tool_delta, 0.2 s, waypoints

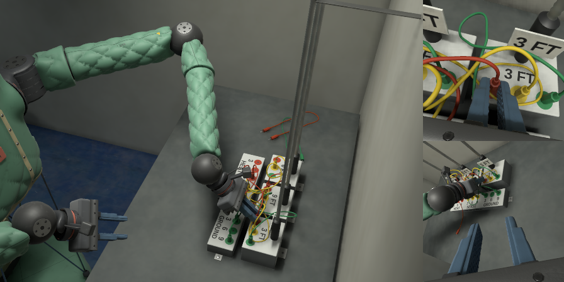R -197 942 720, 75 55 37, 6 50 -86, 31. L 143 1156 935, 68 70 -22, -30 0 -95, 11. Base. Camera 1249, 1 68 74, 100 -1 0

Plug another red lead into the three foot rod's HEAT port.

R500500500500500500500 L498501502500499500489 B500500500
